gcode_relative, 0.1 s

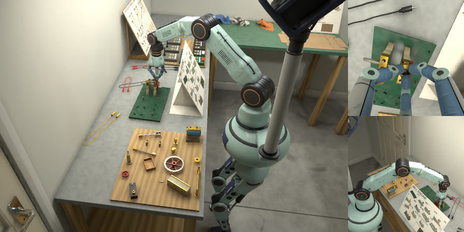R 516 -334 977, 0 0 -100, -96 28 0, 11, tips 0 -12 144, 12 7 144, -13 7 145. Base. Camera 263 1046 1853, 8 -76 -65, -99 -12 3

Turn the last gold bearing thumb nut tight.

G91 G1 X0.2 Y-0.3 Z-0.4 A0.0 B0.0 C0.3 S31.1
M100 (thumb) 0.0 -2.1 0.7
M100 (index) 3.0 1.2 0.7
M100 (middle) -2.2 1.1 0.6
